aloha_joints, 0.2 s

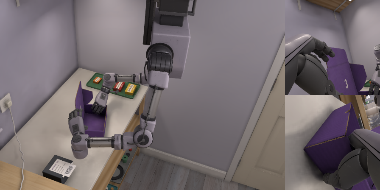R joints -8 -6 92 44 -69 -117, 385 -94 20, 45 15 -88, -10 99 11, 9, tips 15 30 124, 21 55 125, 5 54 126, -11 54 122, -30 56 109. L joints 2 25 82 121 -79 -75, 414 172 211, 1 -87 -48, -41 44 -80, 86, tips 15 4 124, 25 -97 126, 5 -97 126, -15 -97 121, -38 -95 107. Torso joints 679. Base. Camera 112 1337 1380, -1 -77 -64, -100 -5 7
[0.042, 0.436, 1.436, 2.120, -1.381, -1.307, 0.89, 0.015, 0.004, 0.124, 0.025, -0.097, 0.126, 0.005, -0.097, 0.126, -0.015, -0.097, 0.121, -0.038, -0.095, 0.107, -0.138, -0.103, 1.599, 0.768, -1.197, -2.040, 0.09, 0.015, 0.030, 0.124, 0.021, 0.055, 0.125, 0.005, 0.054, 0.126, -0.011, 0.054, 0.122, -0.030, 0.056, 0.109, 0.679, 0.000, 0.000, 0.000]

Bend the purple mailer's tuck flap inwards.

[0.192, 0.376, 1.245, 2.098, -1.497, -1.145, 0.90, 0.015, 0.003, 0.124, 0.025, -0.097, 0.126, 0.005, -0.097, 0.126, -0.015, -0.097, 0.121, -0.038, -0.096, 0.106, -0.126, -0.098, 1.564, 0.780, -1.178, -2.056, 0.00, 0.015, 0.036, 0.123, 0.021, 0.051, 0.124, 0.005, 0.052, 0.125, -0.011, 0.054, 0.121, -0.030, 0.056, 0.109, 0.679, 0.000, 0.000, 0.000]
